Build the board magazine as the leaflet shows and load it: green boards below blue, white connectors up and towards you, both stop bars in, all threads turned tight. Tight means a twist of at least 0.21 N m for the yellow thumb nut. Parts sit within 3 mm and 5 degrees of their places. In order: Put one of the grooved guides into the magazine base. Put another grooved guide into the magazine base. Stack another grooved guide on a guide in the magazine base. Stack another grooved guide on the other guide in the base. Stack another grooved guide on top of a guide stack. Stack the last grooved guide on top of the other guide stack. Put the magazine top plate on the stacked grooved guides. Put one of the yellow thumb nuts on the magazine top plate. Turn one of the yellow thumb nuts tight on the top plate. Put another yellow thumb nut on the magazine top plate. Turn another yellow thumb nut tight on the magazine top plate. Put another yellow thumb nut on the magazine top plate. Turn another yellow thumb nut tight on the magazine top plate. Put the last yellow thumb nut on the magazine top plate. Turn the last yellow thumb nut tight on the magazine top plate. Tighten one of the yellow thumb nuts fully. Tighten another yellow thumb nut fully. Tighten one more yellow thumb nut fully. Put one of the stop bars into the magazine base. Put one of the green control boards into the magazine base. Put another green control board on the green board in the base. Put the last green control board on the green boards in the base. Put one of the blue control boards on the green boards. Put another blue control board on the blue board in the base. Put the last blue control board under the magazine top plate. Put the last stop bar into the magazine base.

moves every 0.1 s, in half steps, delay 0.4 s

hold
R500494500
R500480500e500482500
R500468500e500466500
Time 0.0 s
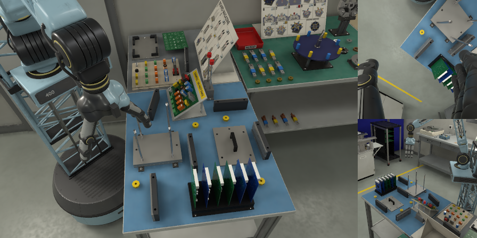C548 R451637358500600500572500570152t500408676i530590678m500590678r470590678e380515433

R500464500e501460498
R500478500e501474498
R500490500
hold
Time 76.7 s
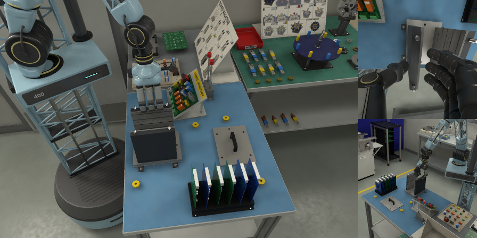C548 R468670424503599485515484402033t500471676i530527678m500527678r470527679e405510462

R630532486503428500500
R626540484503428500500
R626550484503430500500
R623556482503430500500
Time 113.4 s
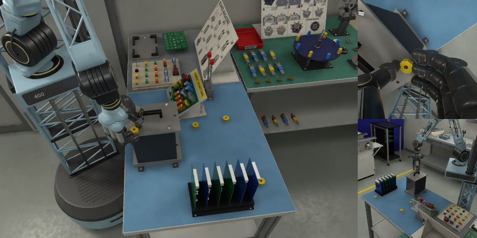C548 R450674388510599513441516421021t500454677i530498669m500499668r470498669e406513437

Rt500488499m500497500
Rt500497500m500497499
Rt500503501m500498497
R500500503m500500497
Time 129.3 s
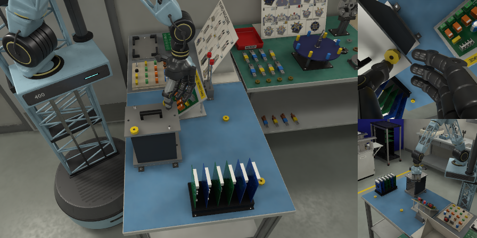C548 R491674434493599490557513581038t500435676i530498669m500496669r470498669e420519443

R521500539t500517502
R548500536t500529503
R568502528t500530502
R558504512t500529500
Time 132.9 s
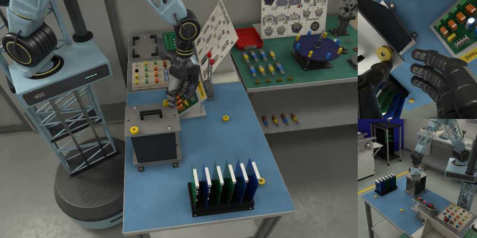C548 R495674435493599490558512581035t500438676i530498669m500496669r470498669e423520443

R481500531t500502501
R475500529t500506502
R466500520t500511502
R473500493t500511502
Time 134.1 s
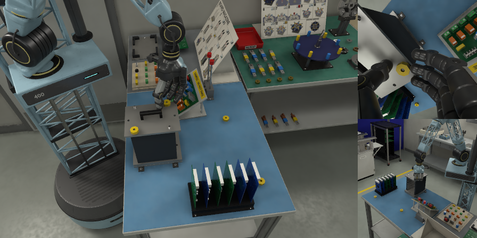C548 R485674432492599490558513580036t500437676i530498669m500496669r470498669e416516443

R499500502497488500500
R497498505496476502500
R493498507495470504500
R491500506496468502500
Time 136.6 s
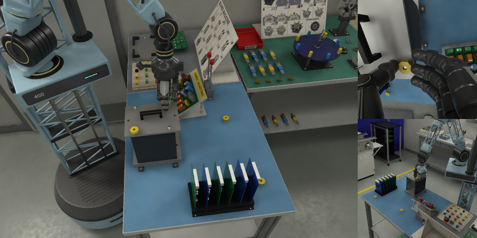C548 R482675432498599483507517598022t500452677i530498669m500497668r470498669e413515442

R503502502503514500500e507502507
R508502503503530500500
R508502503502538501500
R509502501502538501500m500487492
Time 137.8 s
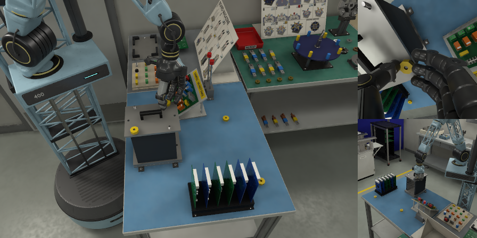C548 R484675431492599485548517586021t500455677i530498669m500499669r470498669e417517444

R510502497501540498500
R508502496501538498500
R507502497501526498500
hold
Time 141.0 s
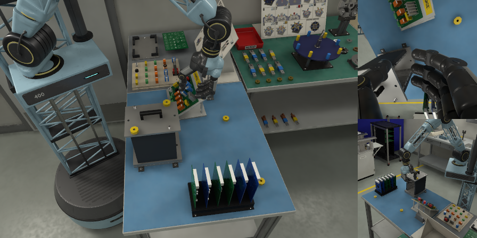C548 R516669433482598505593518469039t500435676i530498669m500497669r470498669e438530446

R563604508500600497500
R550588506500582497500
R534564504500558497500
R518534503501532496500
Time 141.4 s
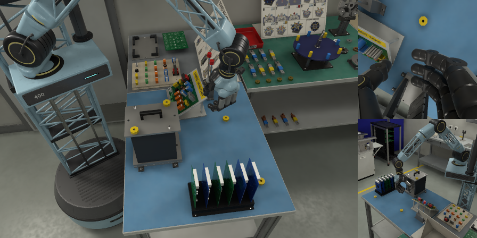C548 R533690436489598516548519414039t500435676i530498669m500497669r470498669e455547449

hold
R500502497500502497500
hold
R499504502t500499500
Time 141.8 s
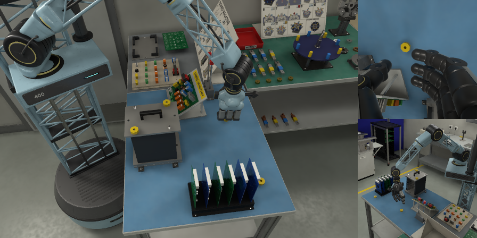C548 R544707438499598519493519402039t500435676i530498669m500497669r470498669e464560452

R500522507
R502542514
R505564521501500498500
R505570523
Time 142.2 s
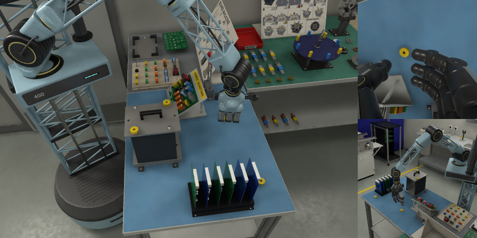C548 R545709437502598519488519403039t500435676i530498669m500497669r470498669e465560452

R501564520
R501548516
R501532513
R499520512
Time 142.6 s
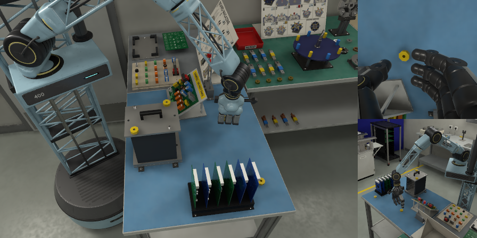C548 R545716440502598519488519403039t500434676i530498669m500497669r470498669e468565452

R500510507
Rm500501500
Rm500502500
Rr500501500
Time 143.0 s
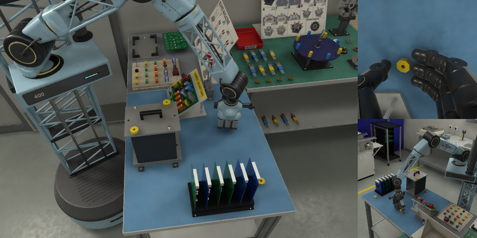C548 R546727444502598519488519403040t500434676i530498669m500497669r470498669e471572452

Rt500509501r500501501
Rm500499498r500502501
Rt500509501i500501501m500498498
Rt500509500m500497498
Rt500509500m500499500r500502502
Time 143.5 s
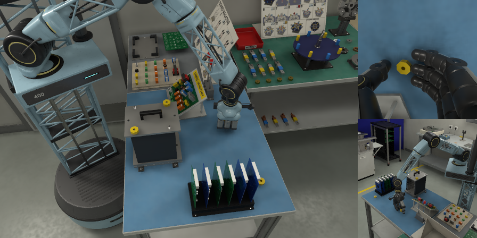C548 R546728444503598519488519403040t500434676i530498669m500498668r470497668e472573452

Rt500509500i500502502
Rt500509499
hold
hold
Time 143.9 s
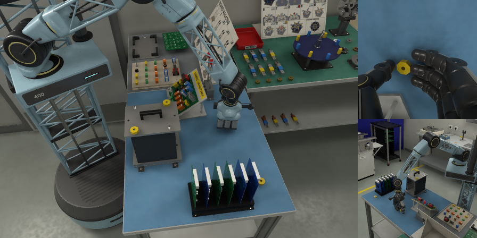C548 R546728444503598519488519403029t500444677i530498669m500496667r470498669e472573452

Rt500509499i500500499r500500499
Rt500509499i500499499m500496498r500499499
hold
hold
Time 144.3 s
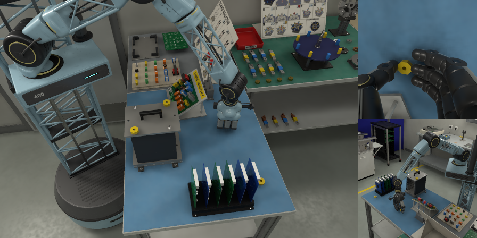C548 R546728444503598519488520403023t500451677i530498669m500498668r470498669e472572452

R498494496
R497482493
R499460487
R498438482
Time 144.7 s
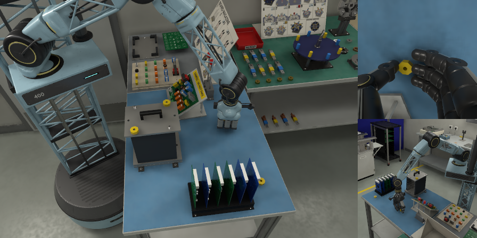C548 R546728445503598520488520403022t500452676i530498669m500498668r470498669e472573452

R497410473
R493388465500498500500
R478380455500490500500e450424494
R460384445499482502500
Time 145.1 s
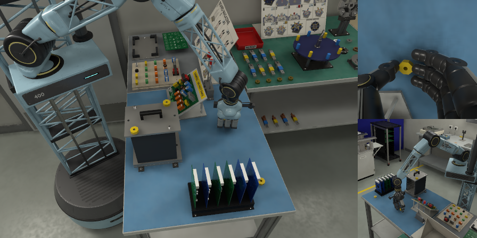C548 R546725443503598520488520403022t500453676i530498669m500499669r470498668e470570452

R443396438499476502500
R432404433499472502500
R422414427500472503500
R416420428500472503500
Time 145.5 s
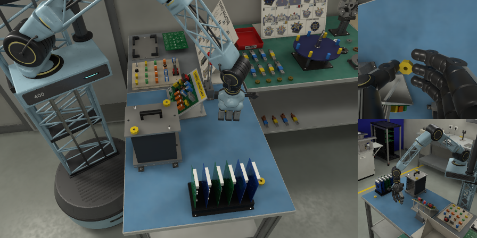C548 R544704437503598519491519402022t500453676i530498669m500499669r470498668e462556451

R408432425500472503500
R403442422500472503500
R397456420500474503500
R396466422500478503500
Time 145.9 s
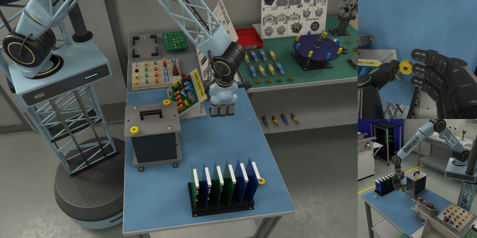C548 R531684423500598519508519402022t500453676i530498669m500499669r470498668e449541445

R392478424500486503500
R395488426
R413498439e466480483
R437502458
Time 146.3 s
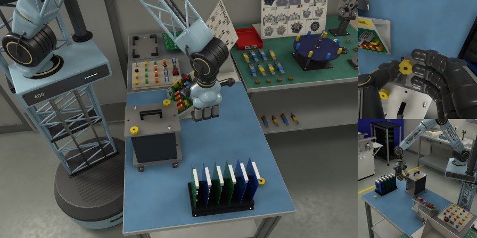C548 R511672408496598518527519405022t500453676i530498669m500499669r470497668e435530438

R468502480
hold
hold
hold
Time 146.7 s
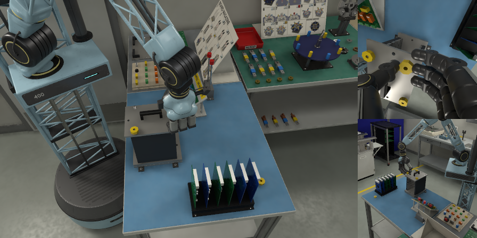C548 R491669393494598518532519407022t500453676i530498669m500499669r470498668e425524432

R500500500
hold
R498502499498500499500
R500506500
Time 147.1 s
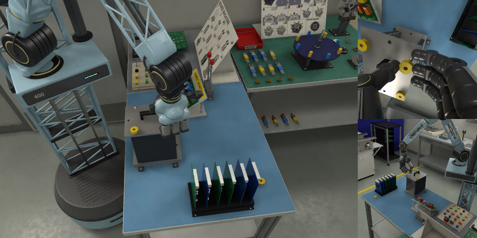C548 R487669391494598518532519407022t500453676i530498669m500499669r470498668e424523432

R500510500496500499500
R503512500496500499500
R502510501
R500508500498500499500
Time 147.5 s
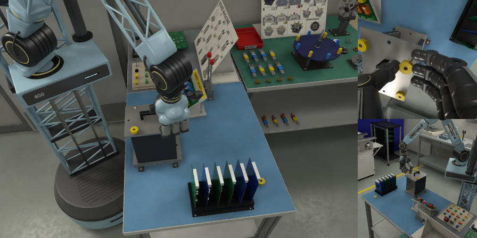C548 R487669391494598517532518407022t500453676i530498669m500499669r470498668e424523432

R498510499
R500510500
R500510500
R500508500
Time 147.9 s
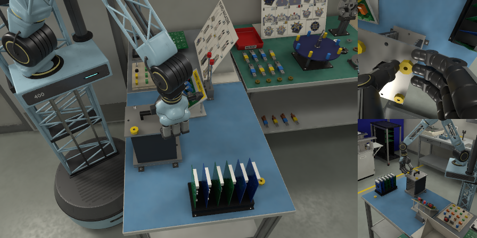C548 R487672391494599515532516407022t500453676i530498669m500499669r470497668e425524432

R498506499
hold
R500500500
hold
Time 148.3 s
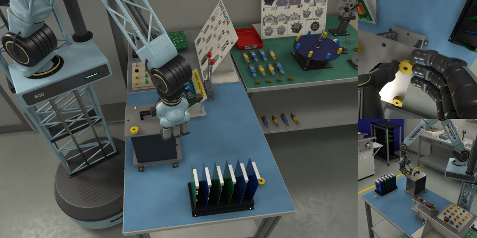C548 R487674391494599515532516407022t500453676i530498669m500499669r470498668e426524432

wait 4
Rt500492500m500498500
hold
Rt500492500
Rt500492499m500498500
Rt500492499
Rt500492499
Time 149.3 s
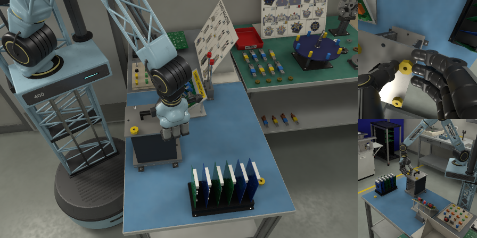C548 R487674391495599515532516407025t500451677i530498669m500499668r470498668e426525432

Rt500493499m500498500
Rt500495500
hold
Rt500498500
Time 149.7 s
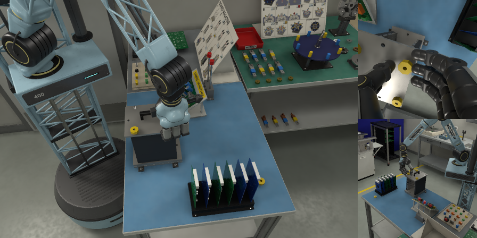C548 R487674390495599515532516407033t500441676i530498669m500498669r470497668e426525432

Rt500498500m500498499
Rt500498500
R495500497m500498498
R480498476497500498500
R468498455492500497500
R484496460
R514498480497500498500m500501501
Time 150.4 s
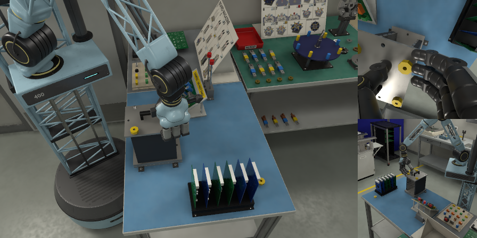C548 R487674390495599515532516407040t500435676i530498669m500498669r470497668e426525432

R541502504t500501500
R550500513
R549498503t500505501
R543500484t500509502
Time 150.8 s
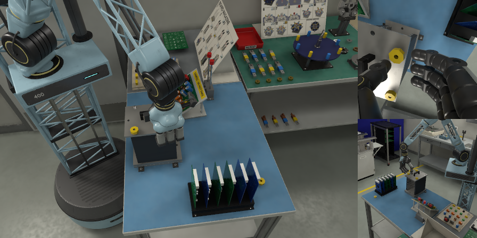C548 R483673384496599512532512406039t500434676i530498669m500496668r470497668e424524430

R530502465t500512503
R519500452t500516503
R499500436t500518503
R476500429t500515501
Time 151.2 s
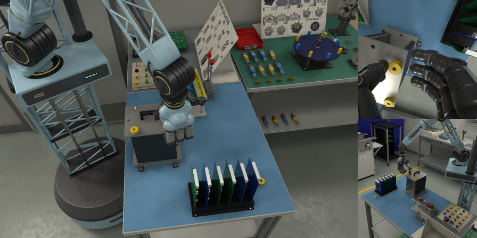C548 R492673386496599512533512406044t500430675i530497669m500497668r470497668e428526431

R447500460t500501499
R432500503t500493498
R449498545t500490498
R481498562t500492498
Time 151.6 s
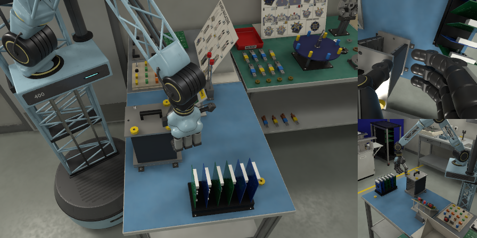C548 R496674377496599511532512406033t500441678i530497669m500497668r470497668e431530426

R510500559t500495499
R524502546t500494499
R539500532t500491499
R548500519t500492500
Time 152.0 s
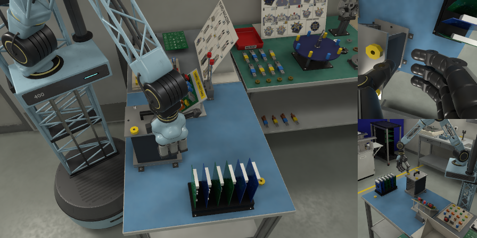C548 R485674375497599511532512406034t500440677i530498669m500497668r470497668e425526425

R543500498t500496501
R535500481t500502502
R528500468t500510503
R520500458500500500500t500518503
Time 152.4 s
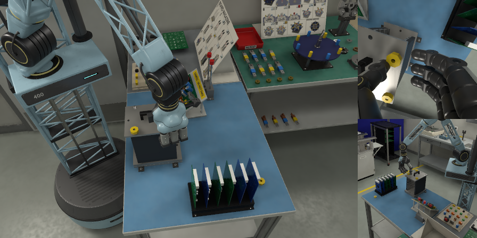C548 R487674385497599511534512407043t500431675i530497669m500497668r470497668e425525430

R501500440t500526501
R476502427t500526500
R447500457t500516497e482492485
R432500503t500496498e468474507
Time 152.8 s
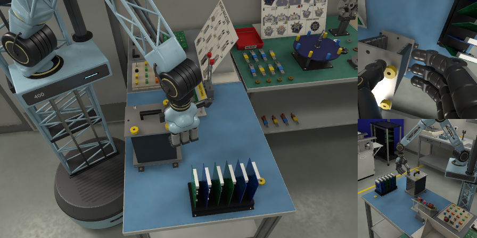C548 R495674383496599511533512406049t500424676i530497669m500497668r470497668e430528429

R449498545t500487499e472470526
R479498561t500486500
R508500557t500490500
R521502547t500493500
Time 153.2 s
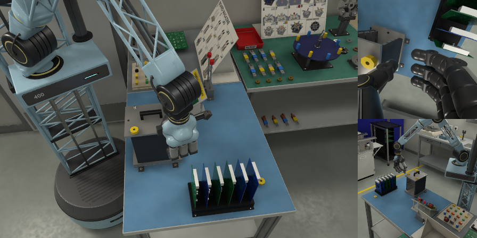C548 R491674371496599512532512406024t500450676i530498669m500497668r470497668e429530423

R537500534t500488500
R549500520t500489499
R546500498t500493500
R534500480t500499501
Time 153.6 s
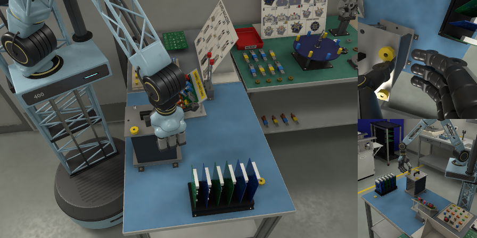C548 R484674381496599511533512406033t500441676i530497669m500497668r470497668e425525429

R526500467t500506501
R520500458t500515501
R502500438t500524501
R476500427t500528501
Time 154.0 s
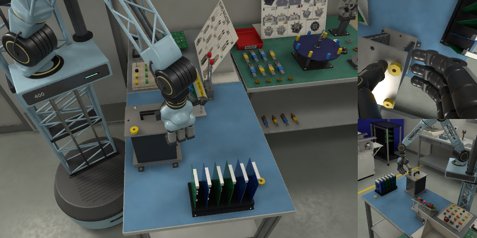C548 R492674385496599511534512407047t500427675i530497669m500497668r470497668e428526431

R444500458t500522499
R432500503t500501499
R449498545t500489500
R481498562t500485500
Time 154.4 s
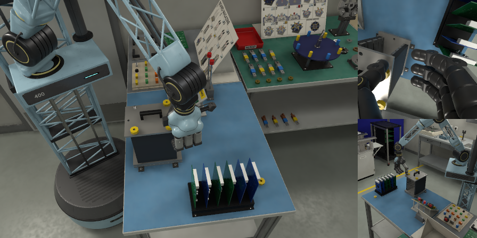C548 R497674378496599511532512406040t500434676i530497669m500497668r470497668e431530427

R508500557t500489500
R520502544t500492500
R537500534t500486499
R552500524t500485498
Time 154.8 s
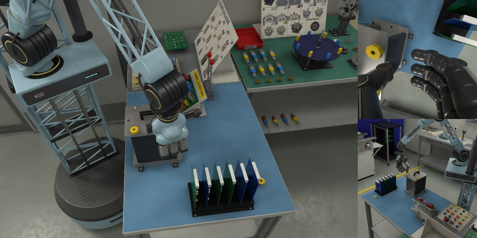C548 R485674375497599511533512406027t500447676i530497669m500497668r470497668e426526425

R549500503t500489499
R535500481t500497500
R526500467t500507501
R520500458t500513501
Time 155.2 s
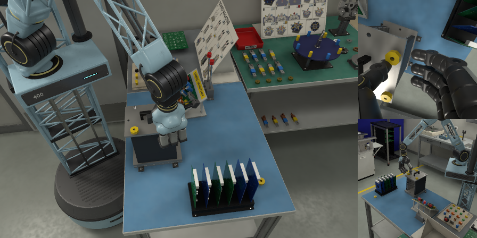C548 R487674384496599511535512407042t500432675i530497669m500497668r470497668e425525430

R503500441t500524502
R483500427t500530501
R476500447t500527500
R491500481t500507500
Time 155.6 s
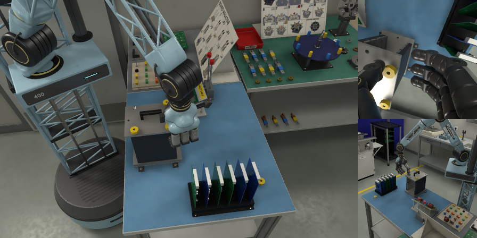C548 R495674383496599511533512406052t500422674i530497669m500497668r470497668e430528429

Rt500490500
Rt500484500
R493500500t500487500
R465498507t500492500
